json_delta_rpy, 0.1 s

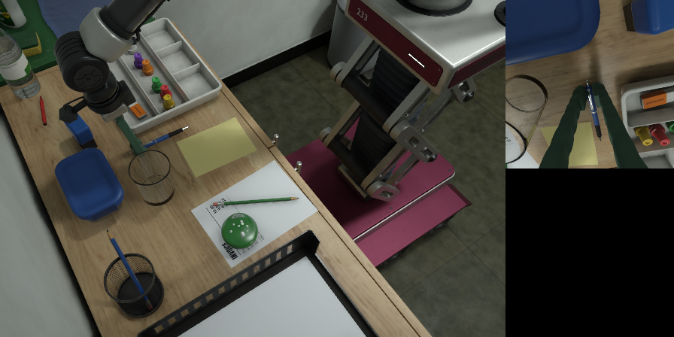R 691 -117 31, -14 0 -99, 0 -100 0, 8. Camera 785 486 799, -29 -46 -84, -84 54 0

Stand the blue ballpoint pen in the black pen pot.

{"arm": {"position": {"x": 0.8, "y": 1.8, "z": 21.6}, "rotation": {"roll": 0.0, "pitch": -1.1, "yaw": 0.0}, "grip": 0.00}}
